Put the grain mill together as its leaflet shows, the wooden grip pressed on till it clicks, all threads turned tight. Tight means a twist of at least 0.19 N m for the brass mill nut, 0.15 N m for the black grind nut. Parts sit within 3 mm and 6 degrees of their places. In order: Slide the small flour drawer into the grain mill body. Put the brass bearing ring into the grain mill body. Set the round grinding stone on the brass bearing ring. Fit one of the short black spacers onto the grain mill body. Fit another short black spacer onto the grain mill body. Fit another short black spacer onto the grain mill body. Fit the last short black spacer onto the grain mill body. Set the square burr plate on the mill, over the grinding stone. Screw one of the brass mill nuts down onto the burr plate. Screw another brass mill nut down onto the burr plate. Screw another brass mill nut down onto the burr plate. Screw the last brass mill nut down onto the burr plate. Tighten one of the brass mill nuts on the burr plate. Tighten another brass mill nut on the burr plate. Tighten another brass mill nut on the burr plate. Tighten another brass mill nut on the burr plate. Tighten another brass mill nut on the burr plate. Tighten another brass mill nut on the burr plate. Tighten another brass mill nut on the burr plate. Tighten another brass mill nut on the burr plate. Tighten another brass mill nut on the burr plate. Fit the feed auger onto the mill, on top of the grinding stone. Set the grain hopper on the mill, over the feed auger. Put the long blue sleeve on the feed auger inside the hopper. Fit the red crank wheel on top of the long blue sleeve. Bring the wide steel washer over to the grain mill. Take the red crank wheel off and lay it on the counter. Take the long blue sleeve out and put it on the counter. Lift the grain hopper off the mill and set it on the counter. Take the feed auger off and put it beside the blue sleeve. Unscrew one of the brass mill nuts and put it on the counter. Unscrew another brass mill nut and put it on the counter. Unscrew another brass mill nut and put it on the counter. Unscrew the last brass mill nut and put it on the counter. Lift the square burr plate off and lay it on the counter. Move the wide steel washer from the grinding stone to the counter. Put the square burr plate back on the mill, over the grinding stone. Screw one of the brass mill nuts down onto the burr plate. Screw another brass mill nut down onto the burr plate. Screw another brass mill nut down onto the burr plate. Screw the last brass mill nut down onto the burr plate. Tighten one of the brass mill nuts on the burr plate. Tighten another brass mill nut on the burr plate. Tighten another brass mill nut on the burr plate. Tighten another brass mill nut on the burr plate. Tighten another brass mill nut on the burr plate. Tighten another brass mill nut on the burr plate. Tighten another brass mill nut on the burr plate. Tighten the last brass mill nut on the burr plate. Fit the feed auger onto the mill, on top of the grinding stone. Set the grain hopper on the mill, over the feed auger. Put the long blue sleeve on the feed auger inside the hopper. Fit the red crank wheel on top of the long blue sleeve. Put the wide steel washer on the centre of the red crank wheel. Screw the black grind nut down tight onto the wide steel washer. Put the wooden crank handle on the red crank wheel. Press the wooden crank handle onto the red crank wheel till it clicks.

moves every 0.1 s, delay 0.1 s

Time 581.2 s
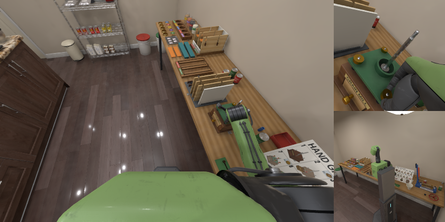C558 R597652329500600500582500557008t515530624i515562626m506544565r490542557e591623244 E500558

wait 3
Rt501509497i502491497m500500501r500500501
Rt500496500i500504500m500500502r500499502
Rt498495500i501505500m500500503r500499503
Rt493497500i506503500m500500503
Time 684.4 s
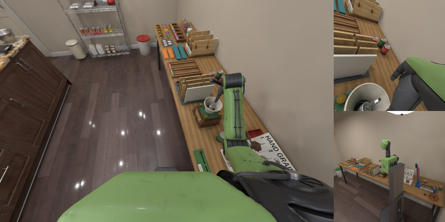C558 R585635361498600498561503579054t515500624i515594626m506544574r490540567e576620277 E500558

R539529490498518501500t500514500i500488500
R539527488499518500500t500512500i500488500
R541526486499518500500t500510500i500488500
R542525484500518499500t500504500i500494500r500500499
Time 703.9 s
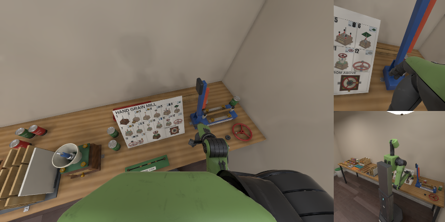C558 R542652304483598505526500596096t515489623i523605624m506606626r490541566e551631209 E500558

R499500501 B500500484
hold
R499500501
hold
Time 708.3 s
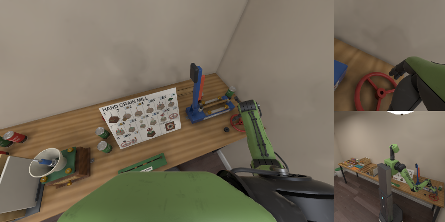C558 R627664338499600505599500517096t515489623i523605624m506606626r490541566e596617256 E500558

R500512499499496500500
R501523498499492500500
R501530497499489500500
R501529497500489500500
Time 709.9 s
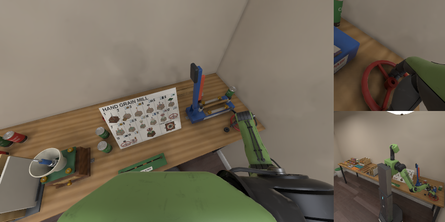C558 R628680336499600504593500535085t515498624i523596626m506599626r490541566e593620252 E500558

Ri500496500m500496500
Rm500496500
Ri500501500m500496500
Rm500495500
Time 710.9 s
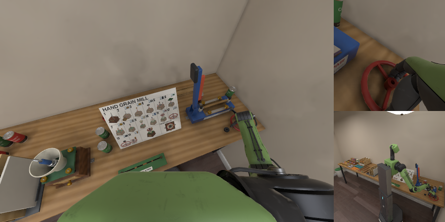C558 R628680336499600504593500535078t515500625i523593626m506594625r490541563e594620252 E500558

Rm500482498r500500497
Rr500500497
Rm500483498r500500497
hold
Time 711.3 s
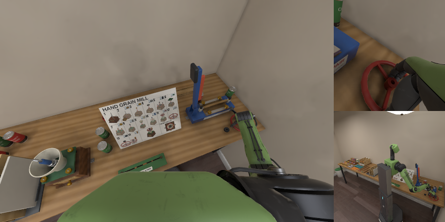C558 R628680336499600504593500535078t515500625i524593626m506593625r490541560e593620252 E500558

Rr500501497
R499501500
hold
Rr500501499
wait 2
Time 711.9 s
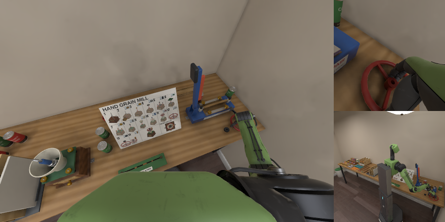C558 R628680336499600504593500536078t515500625i524593626m506593625r490542556e594620252 E500558

R500488501500505500500
R500474501500511500500
R500461502500515500500
R498454502500517500500
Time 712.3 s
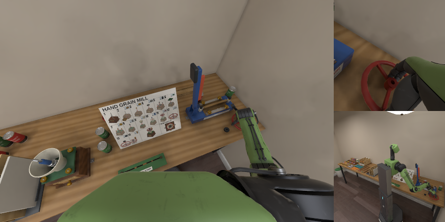C558 R628671336499600504597500523078t515500625i524593626m506593625r490542556e595618254 E500558

R493450509500515501500
R487452517500511503500
R479461528500502505500
R473469536500494506500
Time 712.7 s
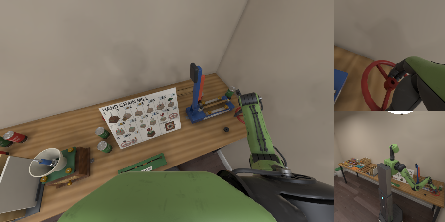C558 R624654341497600505600503507078t515500625i524593626m506593625r490542556e595616261 E500558

R470472539500490507500
R469472539501489506500
R469470537502487505500
R469469535502487505500
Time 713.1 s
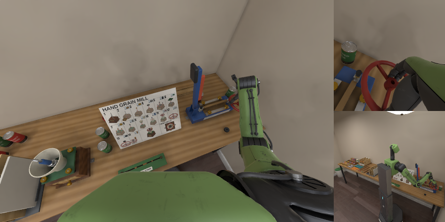C558 R611643357486599504597513522078t515500625i524593626m506593625r490542556e588613276 E500558

R469466534502487504500
R469465533503487504500
R469463531503487503500
R468461528503487503500
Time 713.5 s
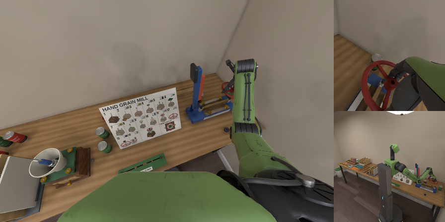C558 R596627373479598503589518542078t515500625i524593626m506593625r490542556e578606293 E500558

R468460526503486502500
R469459525503486502500
R469457523504486501500
R469456521504486501500
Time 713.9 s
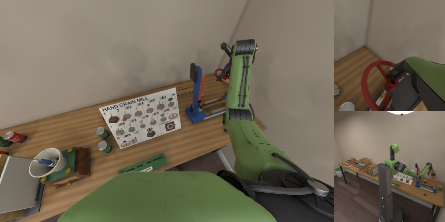C558 R583610383475597503578518560078t515500625i524593626m506593625r490542556e571598304 E500558

R469455518504486500500
R469454516504486499500
R469453514504486499500t502528500r500501500
R469452512504486499500
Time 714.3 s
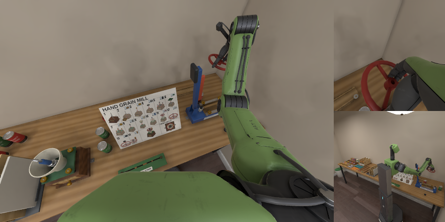C558 R570591390475597503564514576078t515500625i524593626m506593625r490543556e563587312 E500558

R469452510505485498500
R469451508505485497500
R470450505505486497500
R470450503505486496500
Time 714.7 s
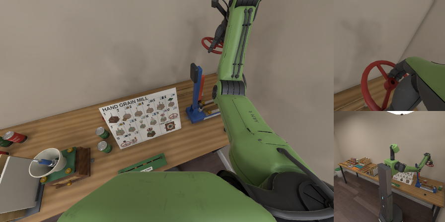C558 R559573393477597504549508587078t515500625i524593626m506593625r490543556e558578317 E500558

R470451501506486496500
R469450499506486495500
R470450496506486495500
R470450494506486494500
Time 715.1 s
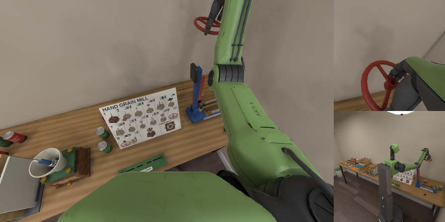C558 R547553394482598507530498596078t515500625i524593626m506593625r490543556e551565321 E500558

R470450492506486494500
R470450490506486493500
R471451487506486493500
R472452485507487492500
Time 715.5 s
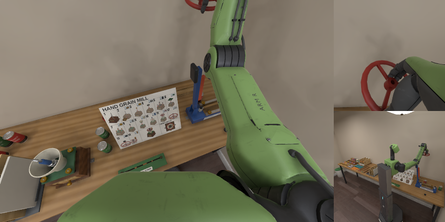C558 R535532391490599512509488599078t515500625i524593626m506593625r490543556e543551322 E500558

R473456485506488493500
R477464486505490493500
R486479491503494496500
R495492496
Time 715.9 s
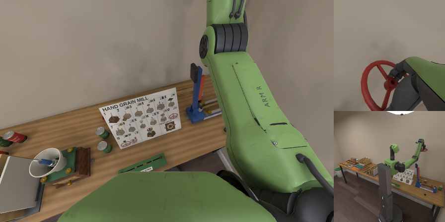C558 R525516385497598519491481598078t515500625i524592626m506593625r490543556e537539321 E500558

hold
hold
hold
hold
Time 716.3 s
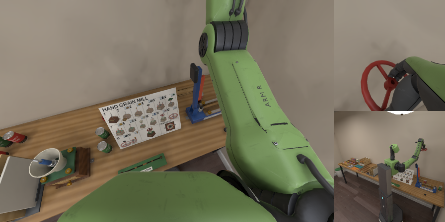C558 R525515385497598519490481598078t515500625i524592626m506593625r490543556e536537321 E500558

B500500502
B500500507
B500500514
B500500520
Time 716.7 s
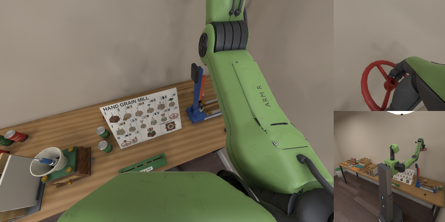C558 R525515385497598519490480598078t515500625i524592626m506593625r490543556e536537321 E500558

R498499500 B500500526
B500500531
B500500537
B500500541
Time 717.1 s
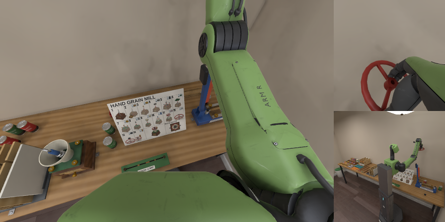C558 R524515385497598519490480598078t515500625i524592626m506593625r490543556e537537321 E500558

R499499500 B500500547
B500500551
B500500556
B500500560
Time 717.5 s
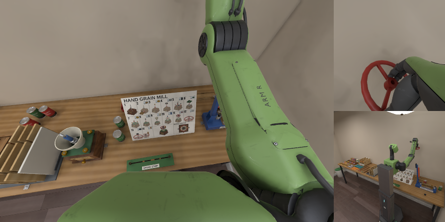C558 R524515385497598519490481598078t515500625i524592626m506593625r490543556e538537320 E500558

R499499499t500528500m500484499 B500500565
R499499499501499499500 B500500568
B500500572
R499499499500500500500 B500500575
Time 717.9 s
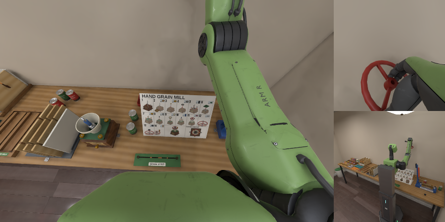C558 R524515385497598520489480597078t515500625i524592626m506593626r490543556e538537320 E500558

B500500578
B500500581
B500500583
B500500585
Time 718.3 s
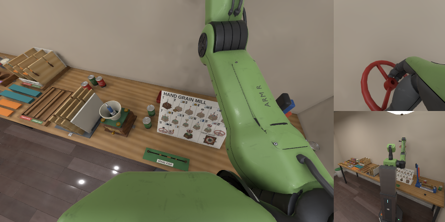C558 R524515385497598519490481598078t515500625i524592626m506593626r490543556e539537320 E500558

B500500587
B500500588
B500500589
B500500589
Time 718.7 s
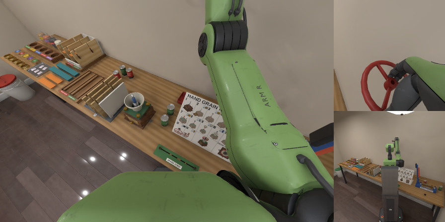C558 R524515385497598519490481598078t515500625i524592626m506593626r490543556e536537321 E500558

B500500589
B500500589
B500500589
B500500588
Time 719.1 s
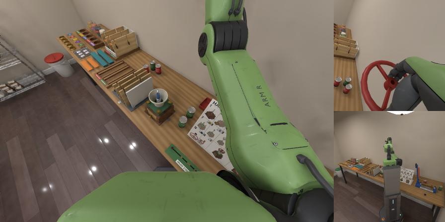C558 R524515385497598519490481598078t515500625i524592626m506593626r490543556e539537320 E500558

B500500586
B500500584
B500500581
B500500579
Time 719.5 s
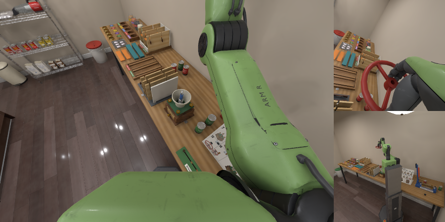C558 R524515385497598519490481598078t515500625i524592626m506593626r490543556e539537320 E500558

B500500576
B500500573
B500500570
B500500566
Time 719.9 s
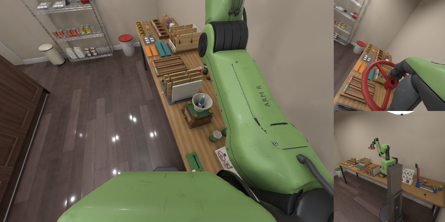C558 R524515385497598519490481598078t515500625i524592626m506593626r490543556e538537320 E500558

B500500561
B500500557
B500500553
B500500548
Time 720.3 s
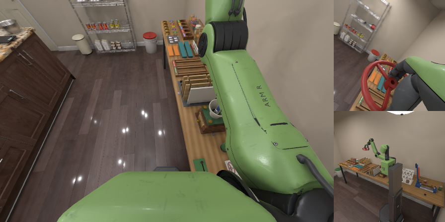C558 R524515385497598519490481598078t515500625i524592626m506593626r490543556e538537320 E500558

R500499499 B500500542
R501499499 B500500537
B500500532
B500500527
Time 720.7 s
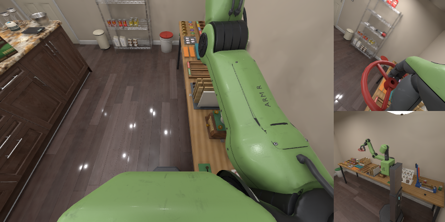C558 R524515385497598519490481598078t515500625i524592626m506593626r490543556e536537321 E500558

Rt502528500i498484501 B500500521
B500500515
R501499499 B500500509
hold
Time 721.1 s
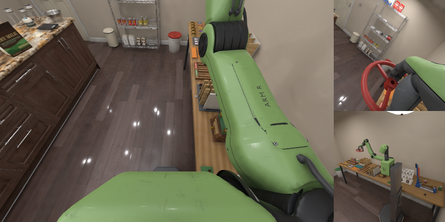C558 R524515385497598519490481598078t515500625i523592626m506592626r490543556e536537321 E500558

B493500498
B481500492
B467500486
B456501480
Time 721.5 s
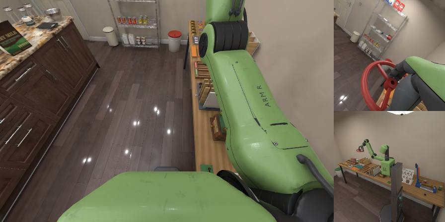C558 R525516385497598519490481598078t515500625i523592626m506592626r490543556e536537319 E500558

B446501476
R502496494 B439501474
B436502474
Rt500528500m501484498 B436502472
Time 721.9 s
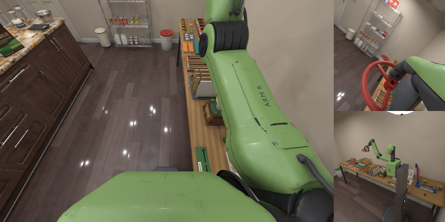C558 R525515385497598519490480598078t515500625i523592626m506592626r490543556e535537325 E500558

B438502475
B443501478
B452501481
R498500502 B463501485
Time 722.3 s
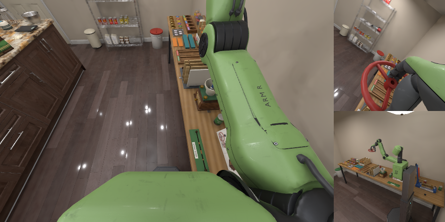C558 R525515385497598520490480597078t515500625i523592626m506592626r490543556e535537325 E500558

R498501504500500500500 B476500490
R499502506 B489500496
hold
hold
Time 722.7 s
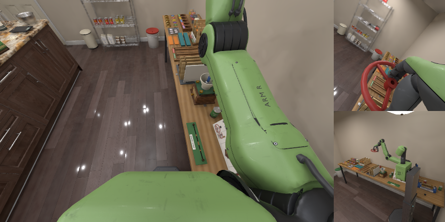C558 R525515385497598520490480597078t515500625i523592626m506592626r490543556e536538322 E500558

hold
hold
hold
hold
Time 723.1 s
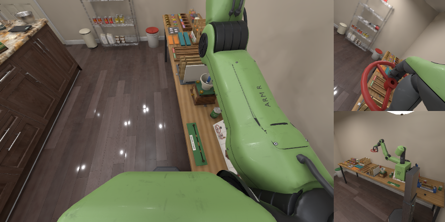C558 R525515385497598519490480598078t515500625i523592626m506592626r490543556e536537321 E500558

hold
hold
R507513507499502501500
R514526513498504502500
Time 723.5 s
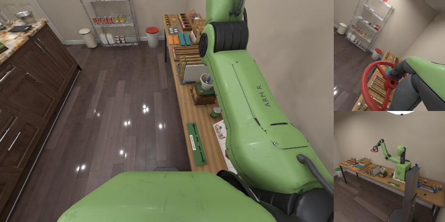C558 R525515385497598519490480598078t515500625i523592626m506592626r490543556e536537321 E500558

R520537517497506503500
R522541519497507503500
R524544518497507503500
R523544515498507503500
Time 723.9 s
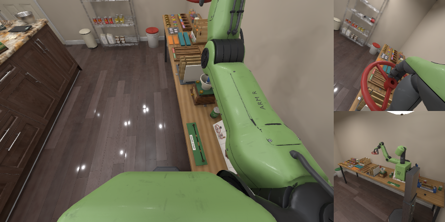C558 R533532392495599515500485599078t515500625i523592626m506592626r490543556e540547322 E500558

R523544512498507502500
R523545510497507502500
R524545509497507501500
R524546507497507501500
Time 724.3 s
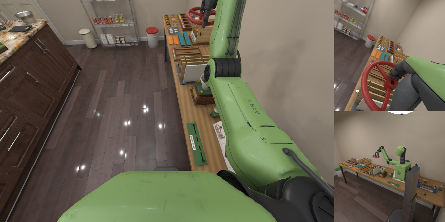C558 R542551398493599511510489599078t515500625i523592626m506592626r490543556e546560322 E500558

R524546505498507501500
R524545503498507501500
R525545501497507500500
R525545499497507500500
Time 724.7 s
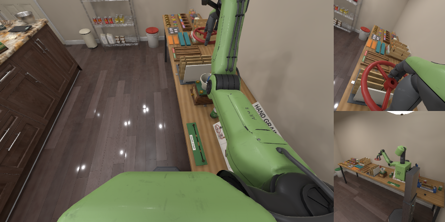C558 R552571400493599508521493598078t515500625i523592626m506592626r490543556e551573319 E500558

R525546497498507499500
R524545495498506499500
R524545493498506499500
R525544492498506499500t502528500
